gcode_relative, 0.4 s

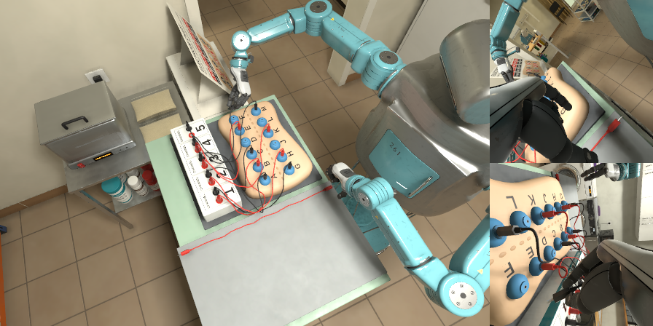R 438 -526 1004, 60 0 -80, 7 100 6, 0, tips 3 39 122, 17 55 124, 7 45 63. L 327 -80 979, 9 -9 -99, 25 97 -6, 50, tips 15 -2 125, 15 -91 125, 6 -44 74. Base. Camera 757 87 1896, -22 -39 -89, -83 56 -3

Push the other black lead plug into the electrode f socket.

T1 G91 G1 X-0.4 Y-1.5 Z-22.7
T1 M100 (thumb) -1.4 -0.7 0.1
T2 G91 G1 X-14.7 Y7.7 Z-46.8 A4.0 B4.5 C3.7 S50.3
